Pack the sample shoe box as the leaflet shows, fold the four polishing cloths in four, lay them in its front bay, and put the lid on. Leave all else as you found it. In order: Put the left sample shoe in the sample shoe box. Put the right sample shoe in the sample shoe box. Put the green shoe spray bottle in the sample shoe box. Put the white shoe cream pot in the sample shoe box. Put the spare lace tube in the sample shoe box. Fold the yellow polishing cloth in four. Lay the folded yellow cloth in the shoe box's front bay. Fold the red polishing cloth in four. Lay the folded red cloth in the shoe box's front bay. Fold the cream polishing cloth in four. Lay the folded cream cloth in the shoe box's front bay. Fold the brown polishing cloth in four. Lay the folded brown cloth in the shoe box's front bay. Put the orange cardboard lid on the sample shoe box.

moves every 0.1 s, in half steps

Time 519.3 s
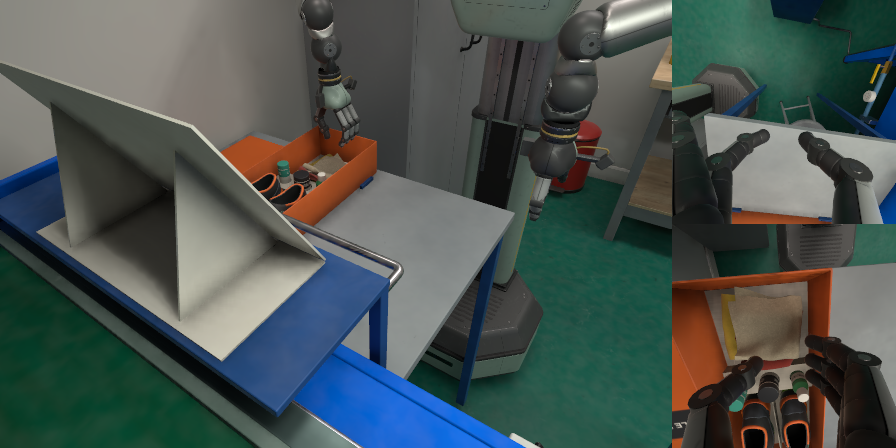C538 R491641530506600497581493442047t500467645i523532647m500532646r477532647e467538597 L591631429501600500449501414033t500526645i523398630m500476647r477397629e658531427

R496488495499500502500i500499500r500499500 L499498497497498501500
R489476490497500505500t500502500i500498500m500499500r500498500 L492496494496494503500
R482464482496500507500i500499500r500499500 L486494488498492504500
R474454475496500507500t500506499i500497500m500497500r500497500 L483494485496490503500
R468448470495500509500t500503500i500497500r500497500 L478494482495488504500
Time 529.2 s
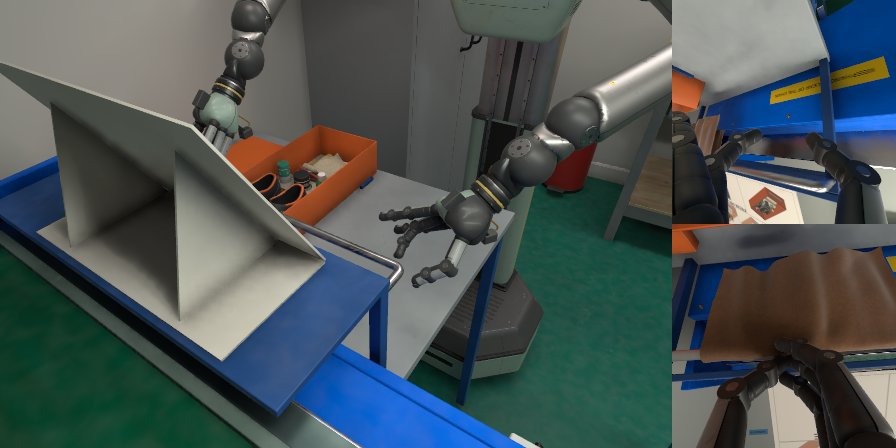C538 R425607436456564438581500442000t500495644i523500645m500508647r477500645e471538554 L524625383427565476530500405050t500534645i523398630m500467647r477397629e644554428

R507500499
R514500494
R522500489
R526500484
R531500480
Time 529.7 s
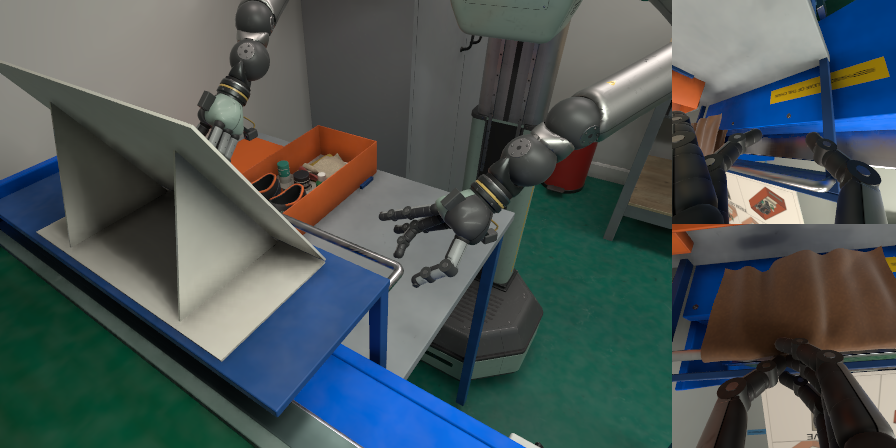C538 R428607434455564438581500442000t500495644i523500645m500508647r477500645e472538552 L524625383427565476530500405050t500534645i523398630m500467647r477397629e644554428

R535500476
R538500475
R539500477
R539500477
R540500476
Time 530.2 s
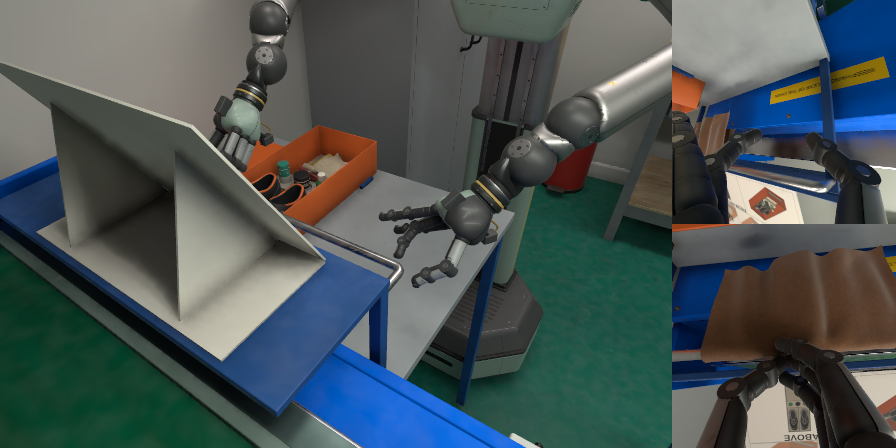C538 R438607427455564438581500442000t500494644i523500645m500508647r477500645e474539546 L524625383427565476530500405050t500534645i523398630m500467647r477397629e644554428

R537500476
R538500475
R537500476
R537500476
R537500476
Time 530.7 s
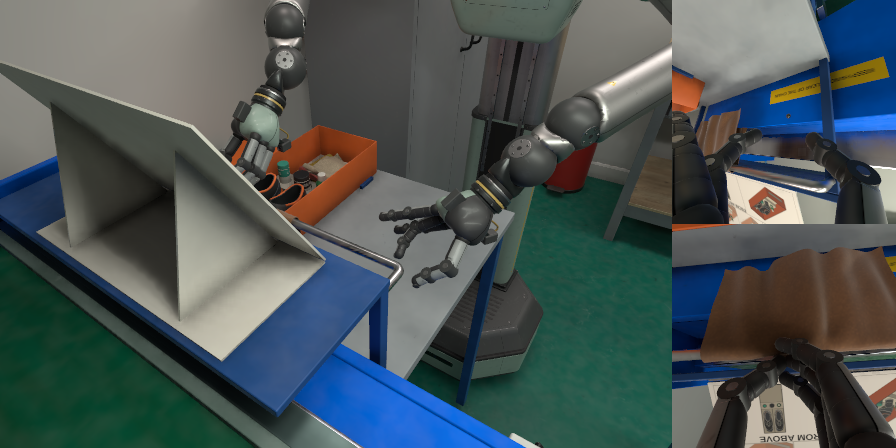C538 R447607420455564438581500442000t500494644i523500645m500508647r477500645e477540540 L524625383427565476531500405050t500534645i523398630m500467647r477397629e644554428

R537500476
R539500477
R539500477
R538500475
R537500476
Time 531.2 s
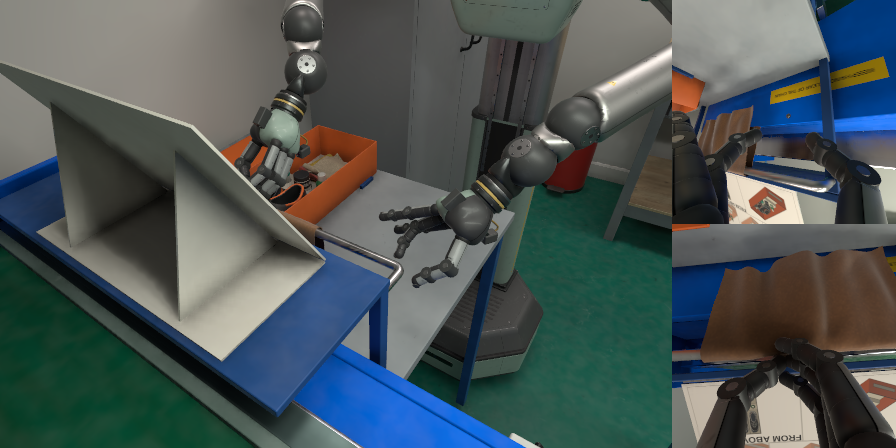C538 R457607413455564438581500442000t500494644i523500645m500508647r477500645e482541533 L524625383427564476531500405050t500534645i523398630m500467647r477397629e644554428

R537500476
R537500476
R537500476
R539500477
R539502477 L501498503
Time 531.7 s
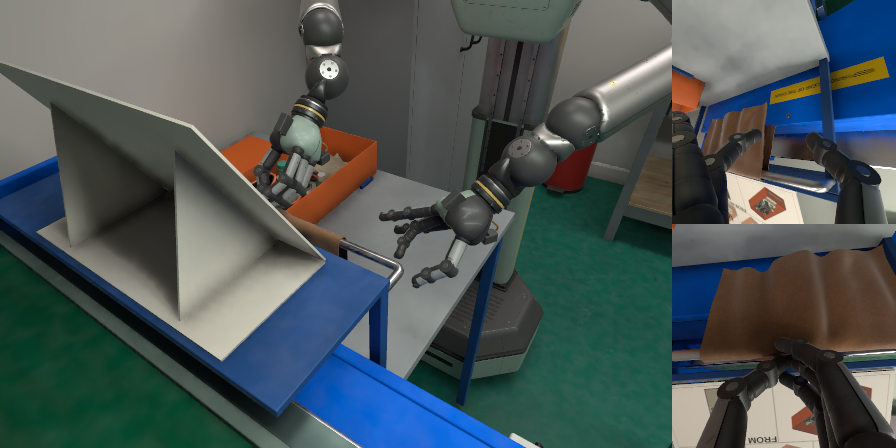C538 R467607406455564438581500442000t500494644i523500645m500508647r477500645e487542525 L524625383427565476531500405050t500534645i523398630m500467647r477397629e644554428

R536502478
R533502481
R525502486
R521502491
R517502493
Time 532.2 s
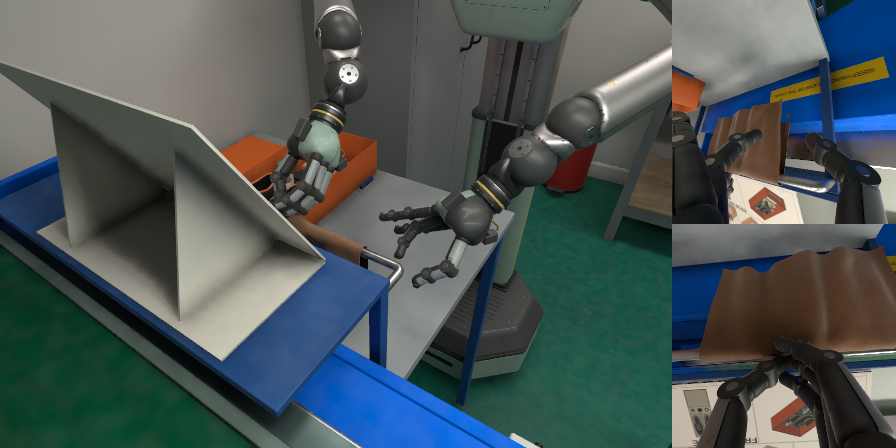C538 R474607400455564438581500442000t500494644i523500645m500508647r477500645e493543520 L524625383427564476530500405050t500534645i523398630m500467647r477397629e644554428

hold
hold
R504502502
hold
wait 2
R508492511
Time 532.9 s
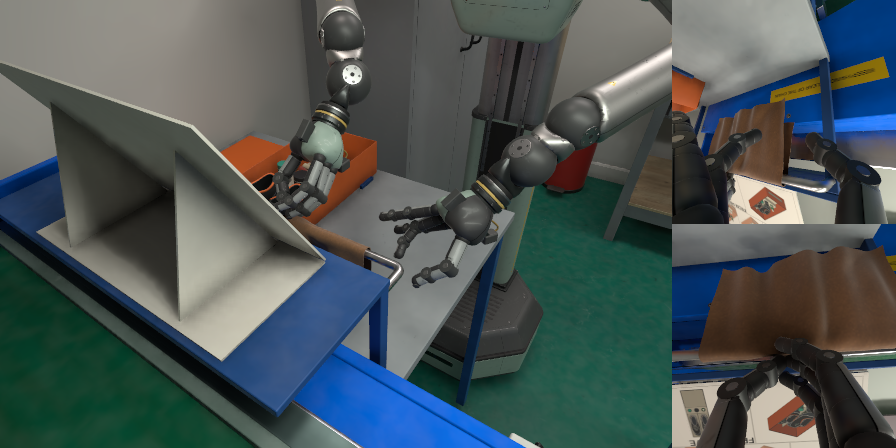C538 R475607400455564438581500442000t500494644i523500645m500508647r477500645e494543519 L524625383427564476530500405050t500534645i523398630m500467647r477397629e644554428

R515484519
R516480526500498500500t500502498i500502500m500496498r500502500
R514482530500496500500t500500499i500504501m500497499r500504501
R512492533500490500500t500494500i500509501m500501499r500510501
R507500533500488500500t500497501i500506501m500499499r500506501
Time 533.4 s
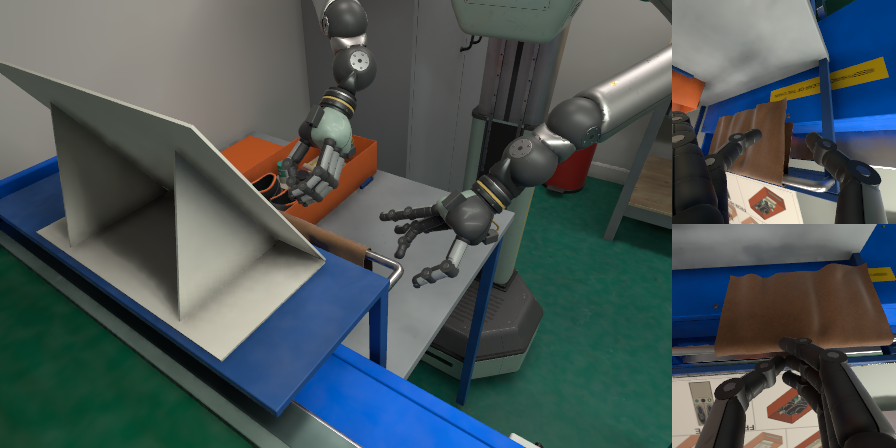C538 R479604407459564435584500446000t500492644i523505646m500508647r477505646e488541525 L524625383427564476531500405050t500534645i523398630m500467647r477397629e644554428

R502504535500486500500t500495501i500507501m500502500r500507501
R498506535500486500500t500498500i500504500r500503500
R493508535500486500500t500495500i500506500m500505500r500506500
R491508534501486498500t500498500i500502500m500501500r500502500e473498535
R490508533500486500500t500496500i500504500m500504500r500504500e475494534
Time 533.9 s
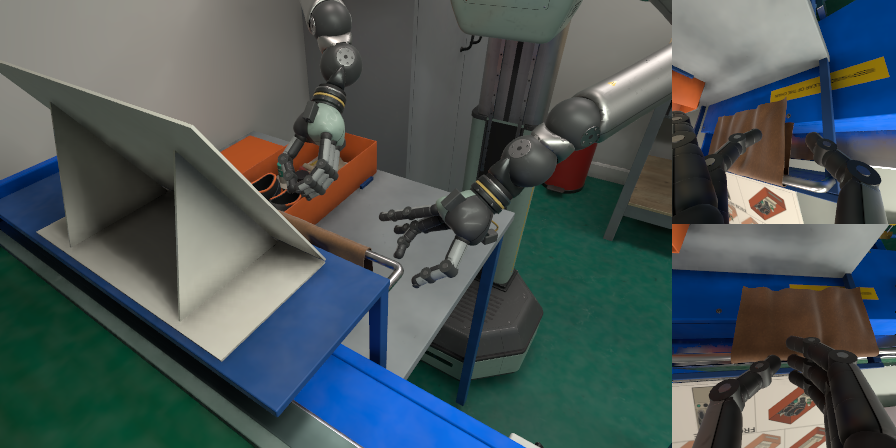C538 R478606415468565431591500458007t500487645i523512646m500511647r477511646e480541536 L524625383427564477530500405050t500534645i523398630m500467647r477397629e644554428

R486508531498486499500i500502500m500502500r500502500
R483512527500486500500t500495500i500505500m500505500r500505500
R481512524500484500500t500498500i500502500m500502500r500502500
R480512521500482500500t500495500i500504500m500504500r500504500
R480516521500482500500t500498500i500502500m500502500r500502500
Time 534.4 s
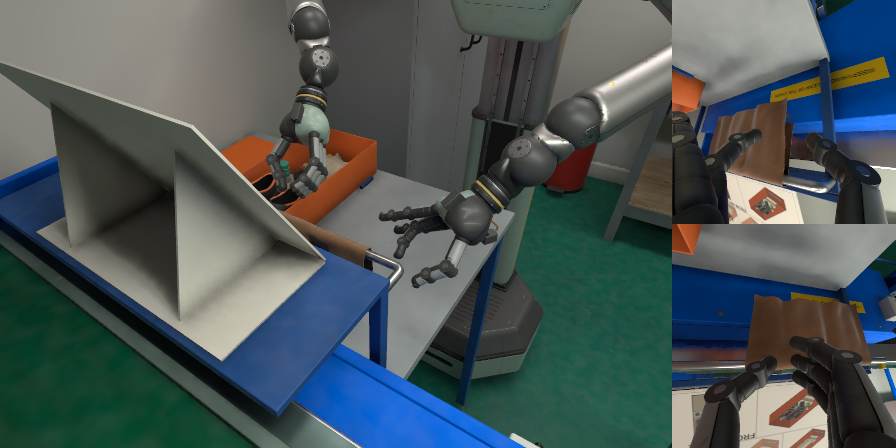C538 R473610422478565427596500472016t500482645i523516646m500516647r477516646e474541546 L524625383427565477530500405050t500534645i523398630m500467647r477397629e644554428

R480518521500482500500t500495500i500505500m500505500r500505500
R477520522498482499500t500498500i500502500m500502500r500502500
R476524524498482499500t500495500i500504500m500505500r500504500
R475528523500482500500t500498500i500502500m500502500r500502500
R473528522500482500500t500495500i500505500m500505500r500505500
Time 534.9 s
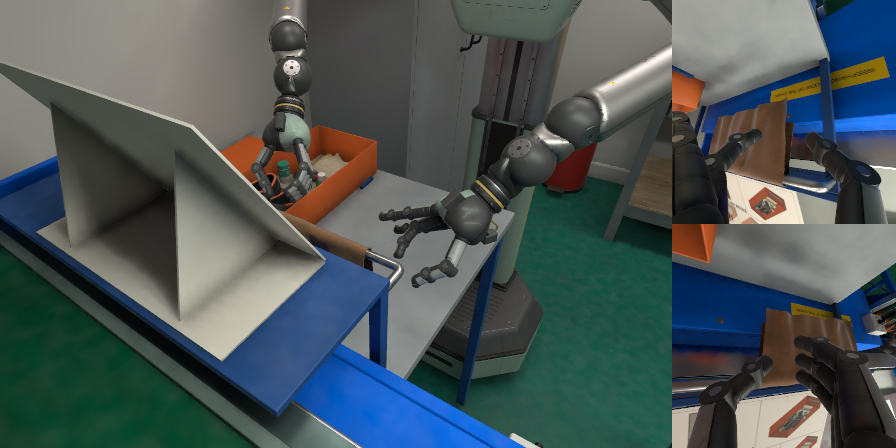C538 R467617427491564424599500488025t500478645i523521646m500521647r477521647e471544554 L524625383427565476530500405050t500534645i523398630m500467647r477397629e644554428

R475530523500482500500t500498500i500502500m500501500r500502500
R475528523500484500500t500495500i500504500m500504500r500504500
R476524519500486500500t500498500i500501500m500502500r500502500
R483520516500488500500t500495500i500504500m500505500r500505500
R489514512500492500500t500493500i500507500m500507500r500507500
